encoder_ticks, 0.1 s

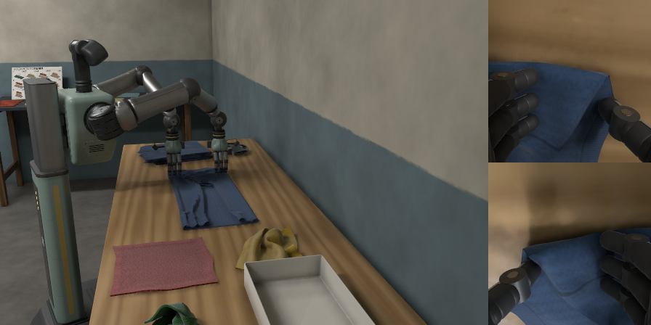R joints 109 2 -130 68 -63 32 -94, 625 -70 20, -2 -4 -100, -34 -94 5, 52, tips 0 -35 145, 23 34 147, 0 35 146, -23 35 146. L joints 110 14 -113 113 -63 11 79, 426 12 20, -2 -5 -100, 34 94 -5, 51, tips 0 35 144, 23 -35 147, 0 -34 146, -23 -35 146. Torso joints 613. Base. Camera -361 -1896 674, 50 82 -29, 85 -52 0
3289,2073,567,2819,1337,2415,975,52,0,-35,145,23,34,147,0,35,146,-23,35,146,3302,2203,761,3337,1334,2179,2945,51,0,35,144,23,-35,147,0,-34,146,-23,-35,146,613,0,0,2048

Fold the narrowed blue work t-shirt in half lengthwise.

3288,2074,564,2822,1336,2414,975,25,0,-17,140,23,24,145,0,24,145,-23,24,145,3299,2202,760,3336,1336,2176,2945,25,0,17,141,23,-24,145,0,-24,145,-23,-25,145,613,0,0,2048
